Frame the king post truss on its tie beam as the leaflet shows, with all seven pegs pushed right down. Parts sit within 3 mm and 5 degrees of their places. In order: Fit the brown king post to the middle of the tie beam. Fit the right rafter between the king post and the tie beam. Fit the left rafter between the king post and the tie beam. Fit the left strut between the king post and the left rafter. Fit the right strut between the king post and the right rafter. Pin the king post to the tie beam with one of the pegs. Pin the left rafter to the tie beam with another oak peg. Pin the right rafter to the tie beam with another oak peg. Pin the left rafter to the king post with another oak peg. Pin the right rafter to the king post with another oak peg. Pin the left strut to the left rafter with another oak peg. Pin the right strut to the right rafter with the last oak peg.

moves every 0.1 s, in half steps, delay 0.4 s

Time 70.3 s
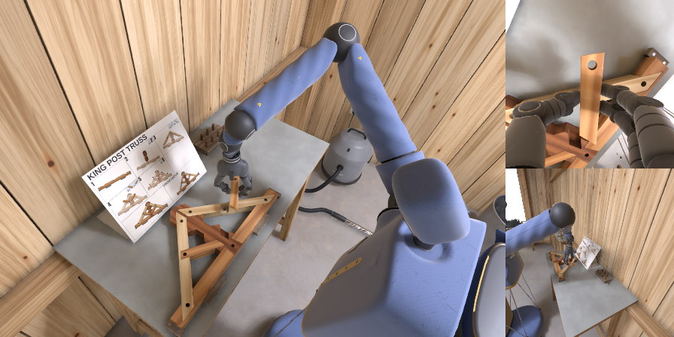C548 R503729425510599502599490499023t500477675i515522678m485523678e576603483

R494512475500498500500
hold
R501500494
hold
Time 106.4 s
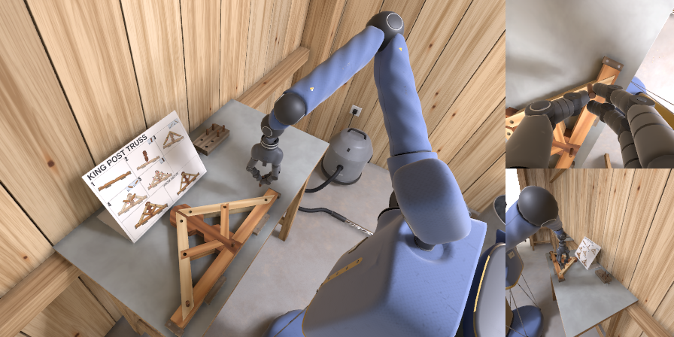C548 R528716435499600504598501481000t500489676i515514679m485506676e612595493

R503502494
R500498496500500498500
Rt500505498i500489496
R500500498500500498500
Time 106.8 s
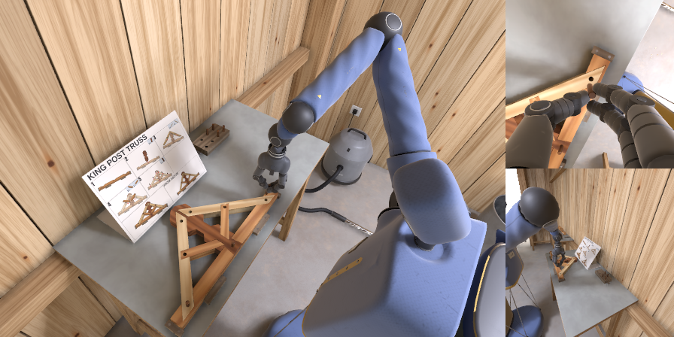C548 R535719427500600503598501481000t500489676i515514679m485506676e611596493

R498514500499500494500
R496530502499500488500e464512499
R496538502
R498536498
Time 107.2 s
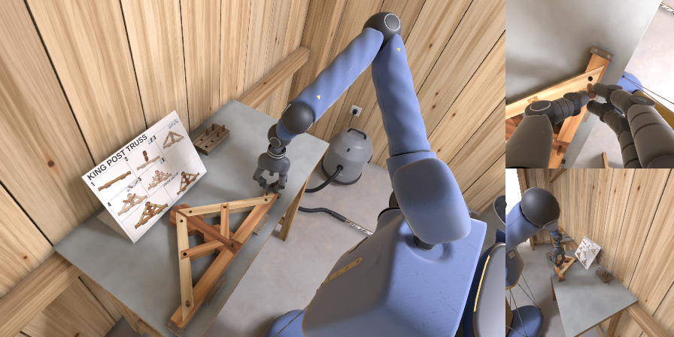C548 R535719427501600503598500481000t500489676i515514679m485506676e610596493

R502528498
R504522498
R502524496
R500530496
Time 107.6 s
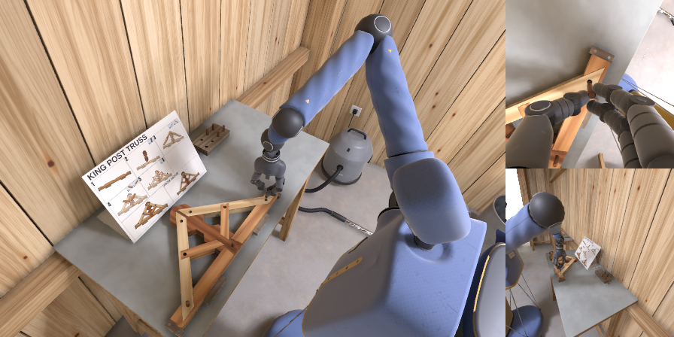C548 R534726428507600502598494481000t500489676i515513679m485506676e604598492

R498530498e485518505
R498528498
R500522496
R502516496
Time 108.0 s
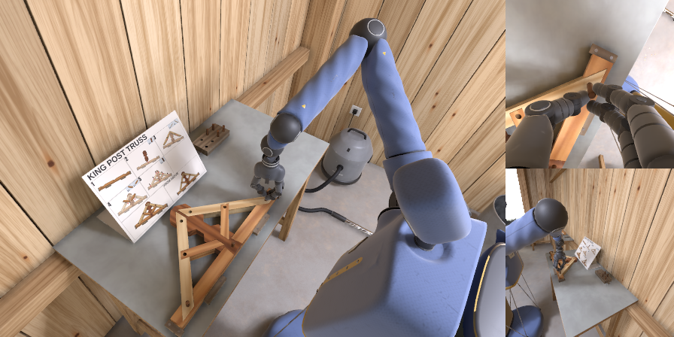C548 R535731428507600502598494481000t500489676i515513679m485506676e601602494

R500506498
hold
hold
R500498498
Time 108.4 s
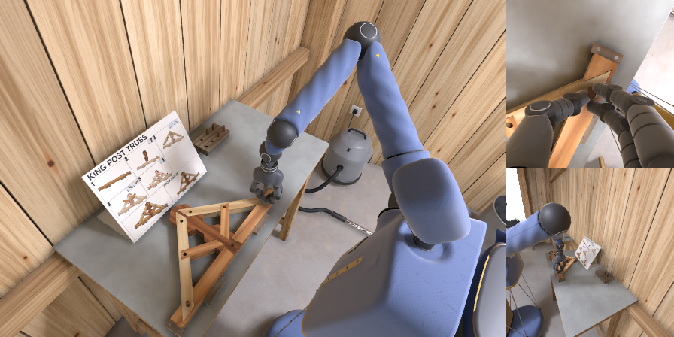C548 R535738428507600503598494481000t500489676i515513679m485506676e598605495

hold
hold
R500498496
hold
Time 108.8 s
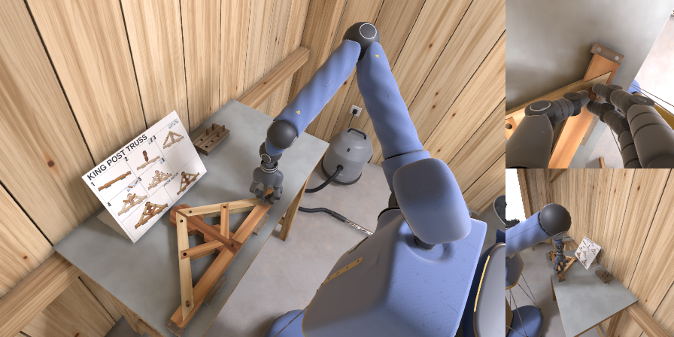C548 R534738428507600503598494481000t500489676i515513679m485506676e598606495

hold
R500498498
hold
Rt500505499
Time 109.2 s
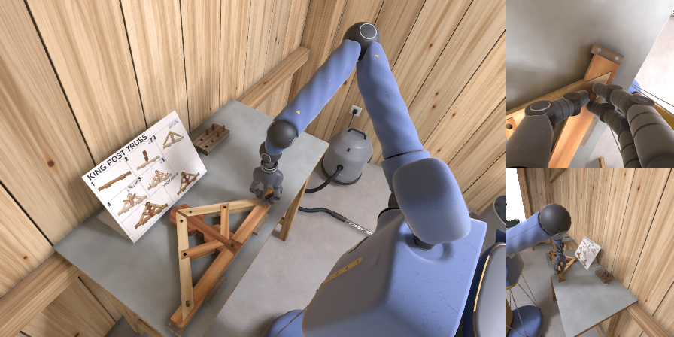C548 R534738428507600503598494481000t500489676i515513679m485506676e598606495

Rt500502499i500495498
Rt500500499i500501500
Rt500498500i500502500m500502500
Rt500497500i500503500m500504500
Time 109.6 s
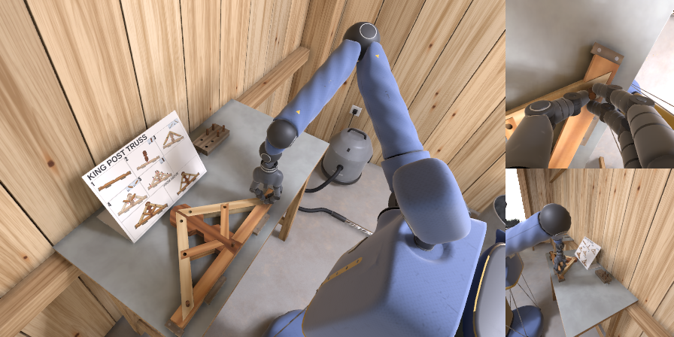C548 R534738429507600502598494481000t500489676i515513679m485506676e598606495

Rt500496500i500503500m500505500
Rt500494500i500505499m500508501
Ri500503499m500508501
Ri500501499m500507501
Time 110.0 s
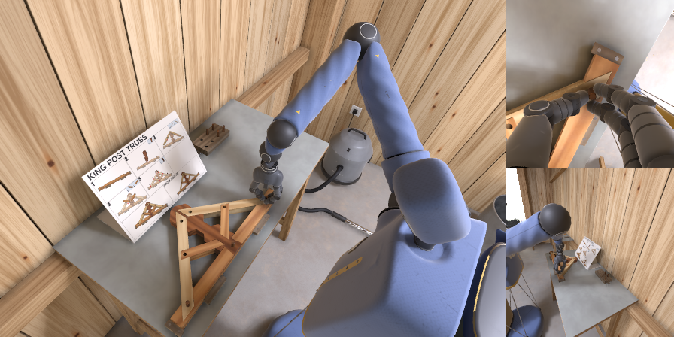C548 R534738429507600502598494481001t500487676i515515679m485506676e598606495

Rt500498500m500505501
hold
hold
hold
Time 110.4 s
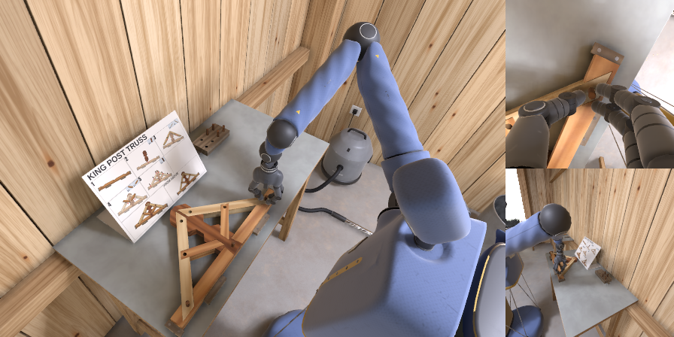C548 R534738429507600502598494481013t500481676i515519678m485515677e598606495

R500496496
R500486496
R500474498
R493456509
R481446528
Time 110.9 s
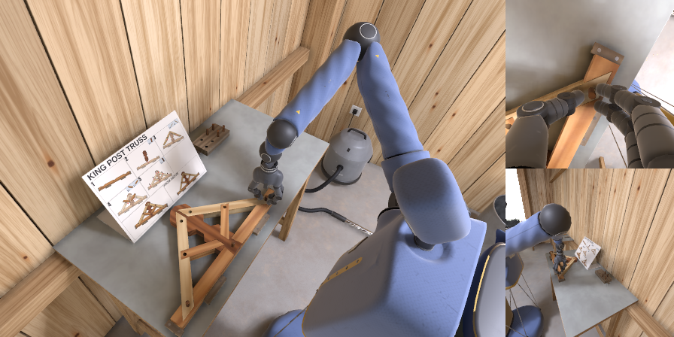C548 R534738429507600502598494481016t500480676i515519678m485518677e598606495

R462454561e534488503
R445472587500500502500e527502509
R436486600e517512512
R433492606500502502500e507516511
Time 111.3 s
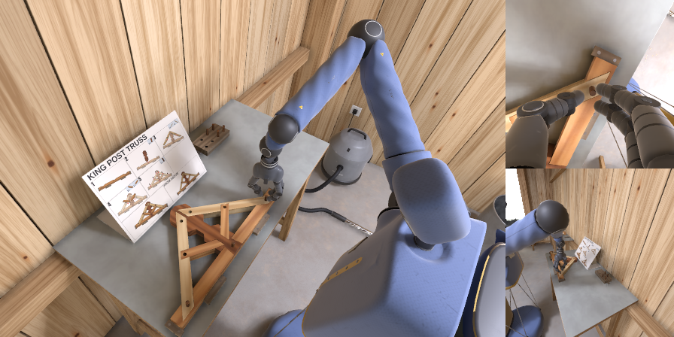C548 R533731430506600502598494481016t500480676i515519678m485518678e601603495

R433496606502502502500e499516510
R433496606502500504500e491514507
R434496604e485514505
R433494606502500504500e478514502
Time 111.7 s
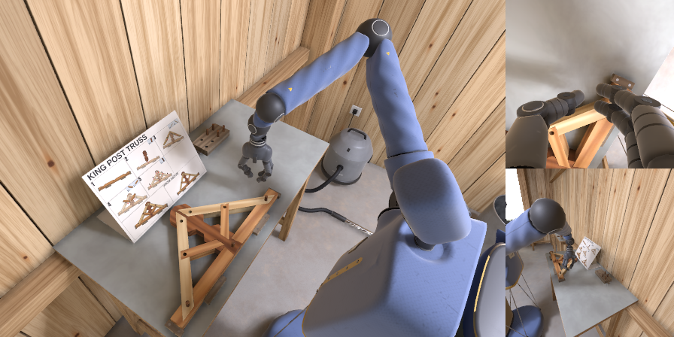C548 R521726449506600501598494481016t500480676i515519678m485518678e606602496

R433496606504500504500e474516501
R433496606504500504500e466516499
R434498604502500504500e458518496
R434496604502500504500e454520494
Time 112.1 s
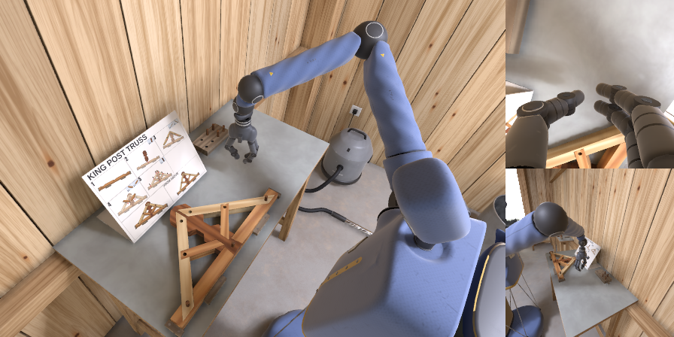C548 R507726473505600500598496481016t500480676i515519678m485518678e605605497

R441498595e450522493
R448500581504500504500e451520491
R455502566
R467508551
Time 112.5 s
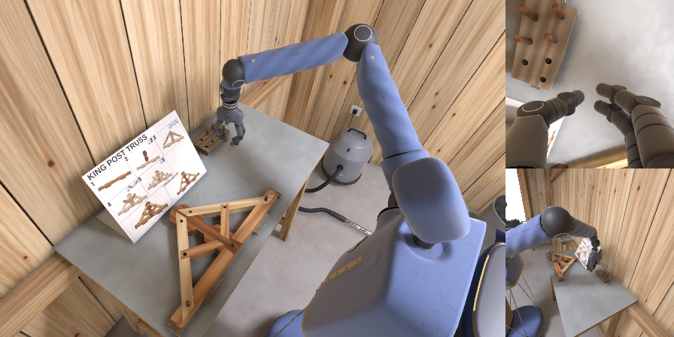C548 R494725493503600499598497480016t500480676i515519678m485518678e597607496

R479512532502500502500
R489512515
R496506504
hold
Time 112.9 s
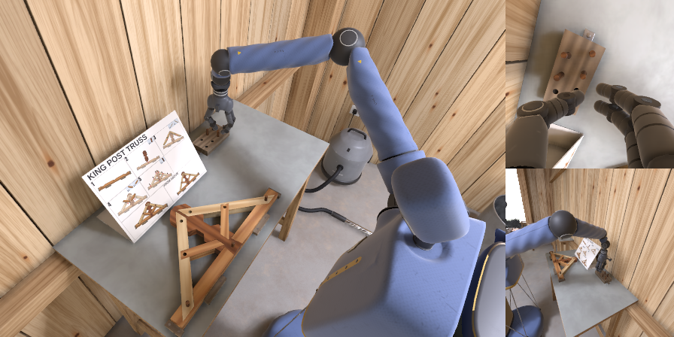C548 R482726513501600499598499480016t500480676i515519678m485518678e588611494

hold
hold
R500506496
R500516496
